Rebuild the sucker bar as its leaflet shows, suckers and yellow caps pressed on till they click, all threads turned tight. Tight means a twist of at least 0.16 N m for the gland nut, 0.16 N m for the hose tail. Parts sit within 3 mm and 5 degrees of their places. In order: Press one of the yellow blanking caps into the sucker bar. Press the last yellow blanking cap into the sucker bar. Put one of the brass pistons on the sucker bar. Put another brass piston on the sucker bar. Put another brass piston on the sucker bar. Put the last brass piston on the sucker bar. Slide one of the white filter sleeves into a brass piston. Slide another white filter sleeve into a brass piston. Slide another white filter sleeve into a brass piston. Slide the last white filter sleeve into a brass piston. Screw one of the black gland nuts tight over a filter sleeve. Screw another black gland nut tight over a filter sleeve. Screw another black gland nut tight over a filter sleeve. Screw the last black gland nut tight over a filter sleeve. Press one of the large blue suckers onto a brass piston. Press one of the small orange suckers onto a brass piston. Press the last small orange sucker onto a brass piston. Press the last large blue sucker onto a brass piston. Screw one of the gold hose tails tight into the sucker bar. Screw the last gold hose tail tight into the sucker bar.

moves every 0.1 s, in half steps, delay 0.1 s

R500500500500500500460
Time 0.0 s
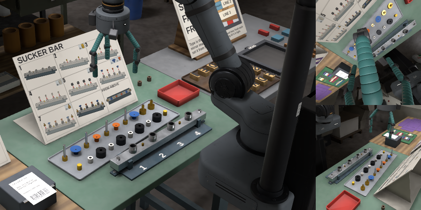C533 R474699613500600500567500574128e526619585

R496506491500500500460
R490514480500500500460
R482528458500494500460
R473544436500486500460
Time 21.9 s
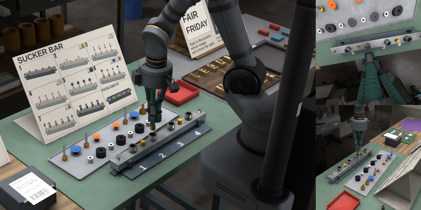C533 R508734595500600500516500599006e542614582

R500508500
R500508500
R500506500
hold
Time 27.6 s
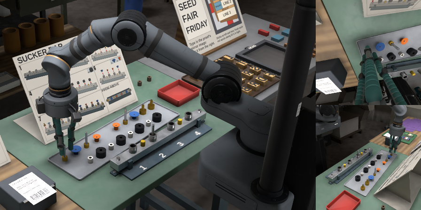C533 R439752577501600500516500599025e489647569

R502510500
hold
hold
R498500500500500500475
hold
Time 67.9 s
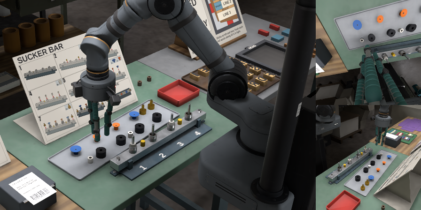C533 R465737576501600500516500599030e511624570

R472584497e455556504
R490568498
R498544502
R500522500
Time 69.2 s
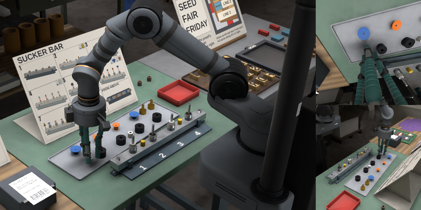C533 R459757576500600500516500599030e498639571

hold
hold
R500500500500500500479
hold
hold
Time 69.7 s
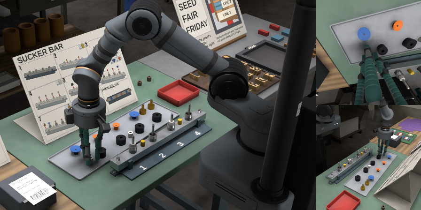C533 R459758576500600500516500599030e497639571

hold
hold
hold
hold
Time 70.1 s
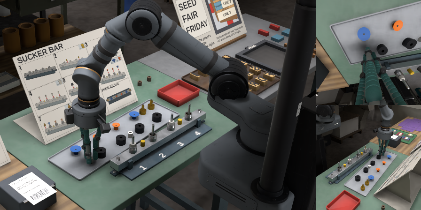C533 R459758576500600500516500599016e497639571

R500500500500500500504
hold
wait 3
R500484500
R502466500
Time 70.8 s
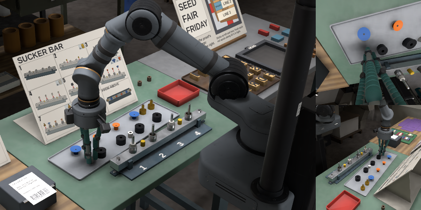C533 R459758576500600500516500599015e497639571

R507438503
R515416507
R528406511
R541408518
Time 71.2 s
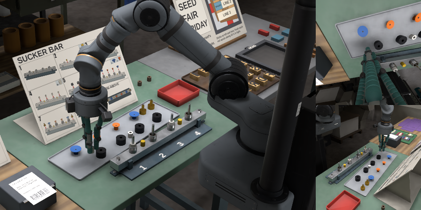C533 R460748576499600500516500599015e504631571

R558422525
R575438533
R589458537
R595472538
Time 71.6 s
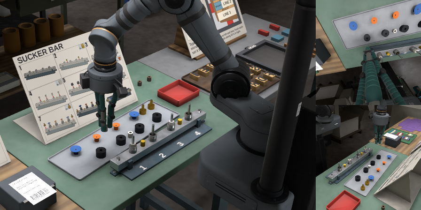C533 R473729581499600500516500599015e520619573

R598488541
R596498541
R592506540
R585510536
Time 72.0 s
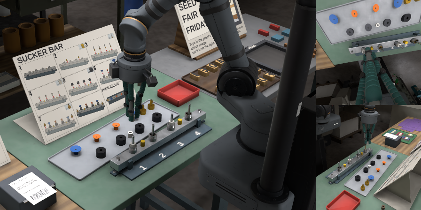C533 R493725589499600500516500599015e537613577

R562514526
R536516513
R513514505
R502512500
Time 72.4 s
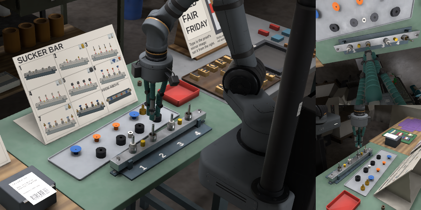C533 R507728595499600500516500599015e546612580

R500510500
R500508500
R500504500
R500502500
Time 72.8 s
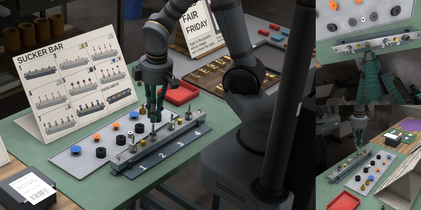C533 R507730595500600500516500599015e544612581

hold
hold
R500506500
R498512500
R498514500
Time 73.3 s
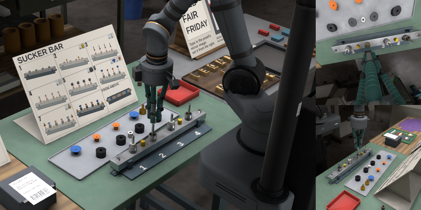C533 R507731595500600500516500599015e544612581

R500514500
R500522500
R502530500
R500534500
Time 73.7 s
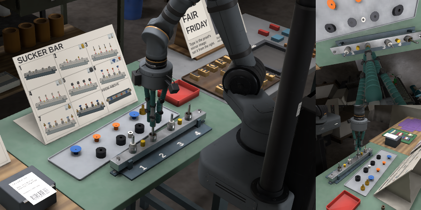C533 R507735595500600500516500599015e541614582

R500534500
R500528500
R500520500
hold
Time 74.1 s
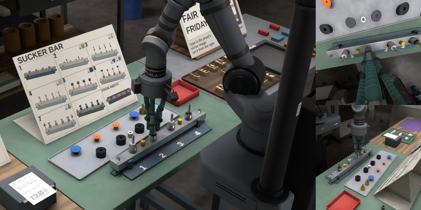C533 R507741595500600500516500599015e535617584

hold
hold
hold
R500506502
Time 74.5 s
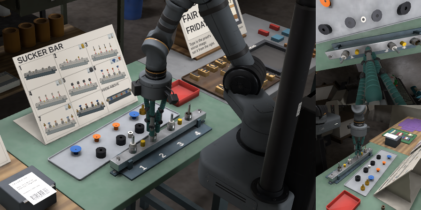C533 R507743595500600500516500599015e534618584

R500510502
R500508500
R500504500500500500512
hold
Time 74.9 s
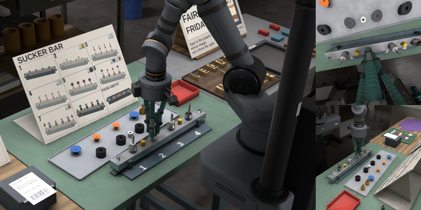C533 R507744595500600500516500599015e533618585

hold
hold
hold
hold
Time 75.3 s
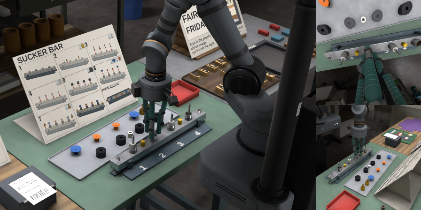C533 R507744595500600500516500599027e533618585

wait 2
R500482500
R500462500
R490440508
R476432522500500500503
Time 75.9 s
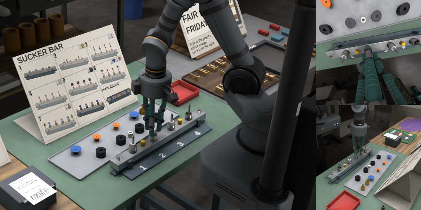C533 R507741595500600500516500599027e536616584

R451454544
R432490560
R429532564
R439562554
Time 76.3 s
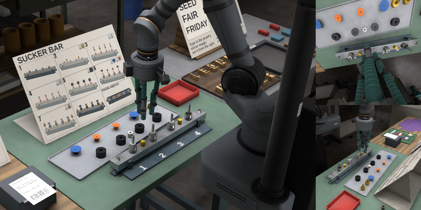C533 R498731603500600500516500599030e536616586

R459582535
R478590520
R490574510
R495550503
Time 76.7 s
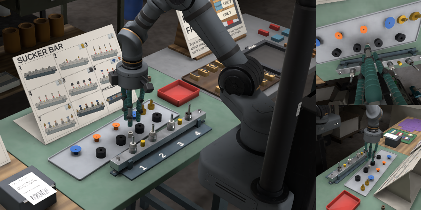C533 R489747612501600499516501599030e522628594

R500524500
R502510500
hold
hold
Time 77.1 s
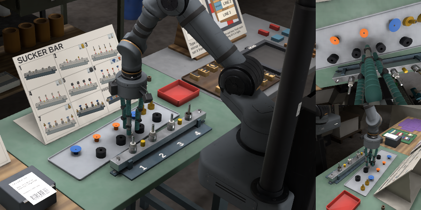C533 R489754612500600500516500599030e519632596

hold
R500508500
R502518500
R502520500
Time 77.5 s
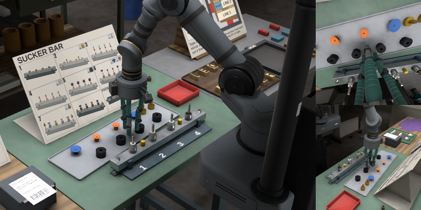C533 R489755612500600500516500599030e518632596

R500516500
R500510498
hold
hold
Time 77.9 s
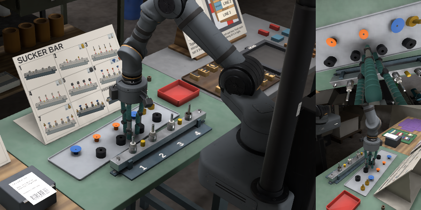C533 R489758612500600500516500599030e517635597

R500498500500500500479
R500500500
hold
hold
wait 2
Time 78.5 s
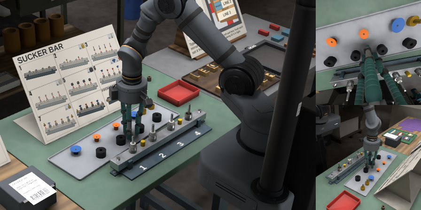C533 R489758612500600500516500599028e517635597

hold
hold
hold
hold
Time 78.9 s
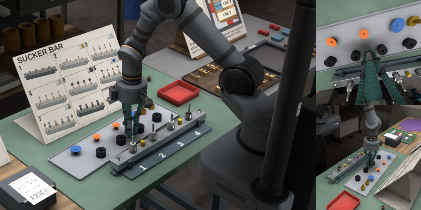C533 R489758612500600500516500599016e517635597

hold
hold
R500484500
R502464502
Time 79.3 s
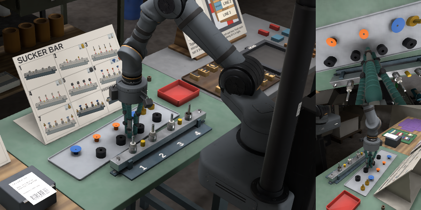C533 R489758612500600500516500599015e517635597

R507438503
R515416505
R529406510
R542410514
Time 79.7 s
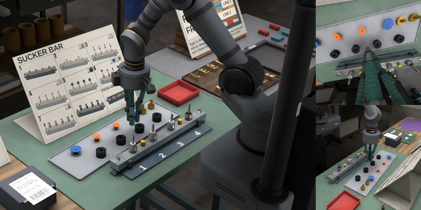C533 R491746613499600500516500599015e524626594

R561424520
R576438527e584468498
R590456531e583476503
R596472532e578480507
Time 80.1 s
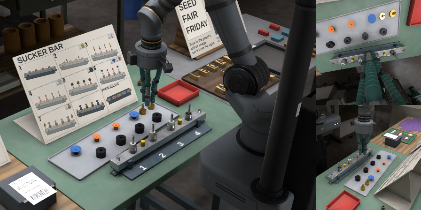C533 R505727617499600501516499599015e541617591

R598488533
R597498535
R594506532
R586510531
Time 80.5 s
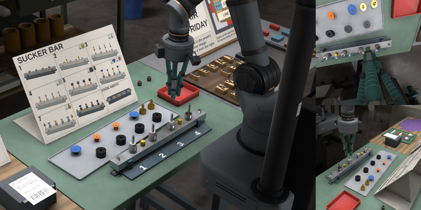C533 R526725624499600500516500599015e557613593

R563514522
R536516513
R513516505
R502512500
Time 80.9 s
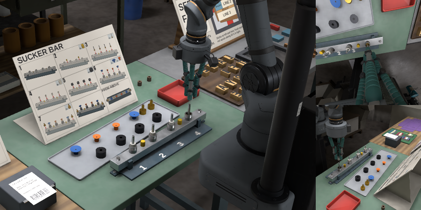C533 R538728628500600500516500599015e565613595

R500508500
R500508500
hold
hold
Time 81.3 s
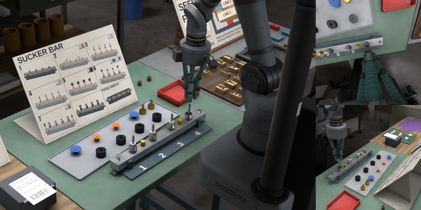C533 R538730628500600500516500599015e564614596

hold
R500500500
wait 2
R500506500
R500512500
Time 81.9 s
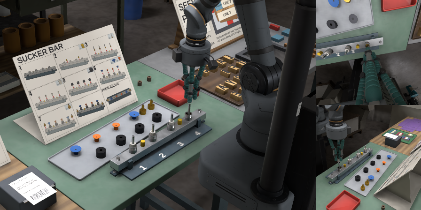C533 R538730628500600500516500599015e564614596

R500514500
R500516500
R500522500
R498530500
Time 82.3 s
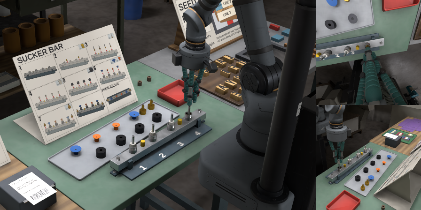C533 R538734628500600500516500599015e562615598

R498534500
R500534500
R500528500
R500518500
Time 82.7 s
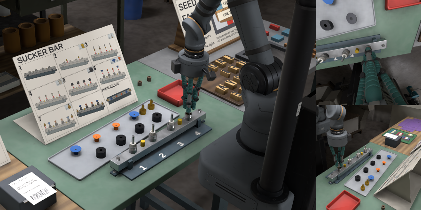C533 R538740628500600500516500599015e559618602

R500508500
hold
hold
R500504500
R500508500
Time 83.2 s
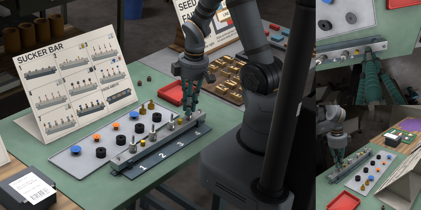C533 R538743628500600500516500599015e558619604

R500508500
R500504500500500500512
hold
hold
